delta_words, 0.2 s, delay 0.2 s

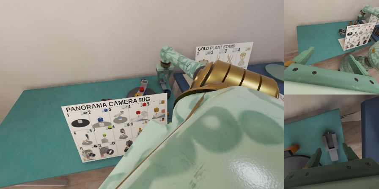R 157 566 620, 2 100 0, 99 -2 14, 67. L -540 210 -72, 23 65 72, 94 2 -33, 110. Base. Head -54 50. Camera 621, 0 77 64, 100 0 0

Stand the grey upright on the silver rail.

R down 34 near 4 tipaway 0 L right 0 B500500500
